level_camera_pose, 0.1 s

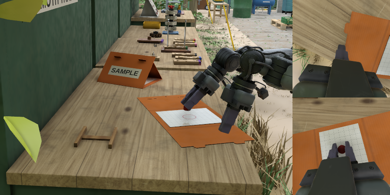R 151 438 1380, -66 73 -16, -24 0 97, 24. L 238 432 1133, -33 94 -9, -28 0 96, 0. Base. Camera 489, 1 29 96, 100 -2 0
R538609595434573484476500597024 L560608533467594491472500596000 B500500500

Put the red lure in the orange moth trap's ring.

R540611595434573484476500597020 L559608533467594491472500596000
